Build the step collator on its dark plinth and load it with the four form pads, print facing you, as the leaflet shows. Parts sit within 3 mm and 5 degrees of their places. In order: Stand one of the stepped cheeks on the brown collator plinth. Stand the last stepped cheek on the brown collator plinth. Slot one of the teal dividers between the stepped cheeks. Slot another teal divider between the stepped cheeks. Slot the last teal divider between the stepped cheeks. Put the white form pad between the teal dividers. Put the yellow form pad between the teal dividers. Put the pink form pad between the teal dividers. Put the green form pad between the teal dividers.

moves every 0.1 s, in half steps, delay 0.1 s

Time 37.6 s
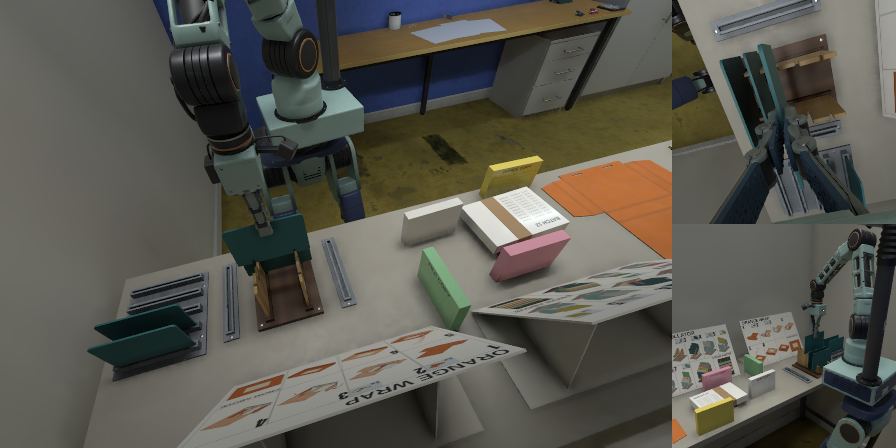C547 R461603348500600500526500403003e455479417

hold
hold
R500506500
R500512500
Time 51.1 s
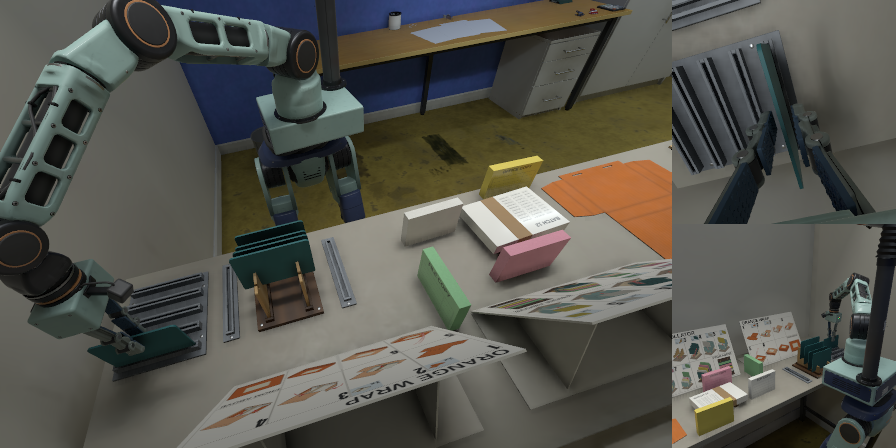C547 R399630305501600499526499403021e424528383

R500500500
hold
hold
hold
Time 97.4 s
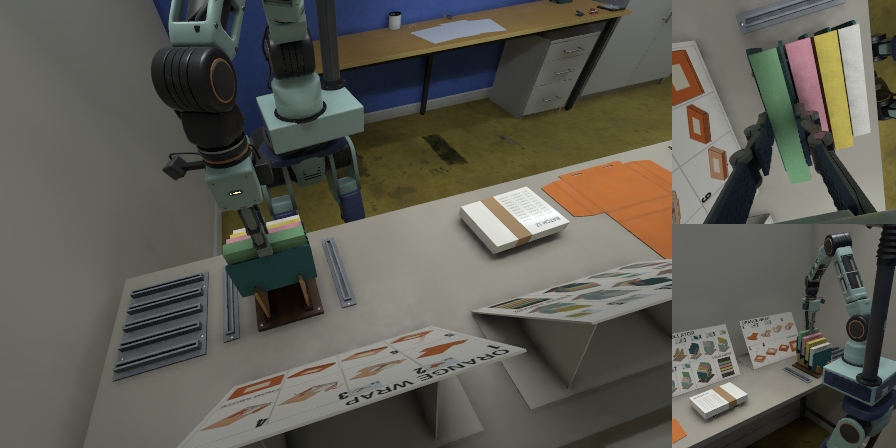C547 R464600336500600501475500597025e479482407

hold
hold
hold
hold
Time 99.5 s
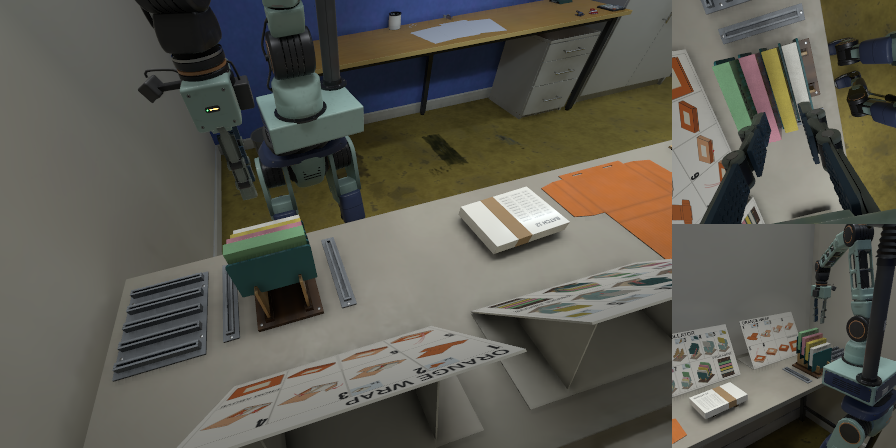C547 R459579353500600501475500597036e474473431

hold
hold
hold
hold
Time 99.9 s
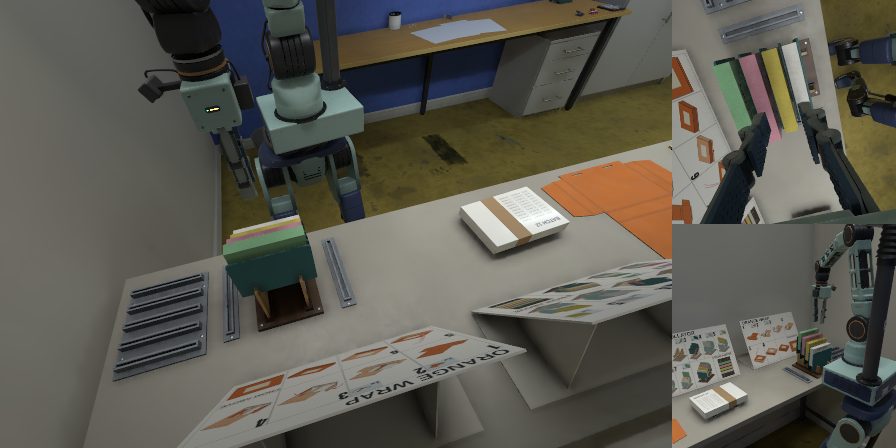C547 R459579353500600501475500597036e474473431

done
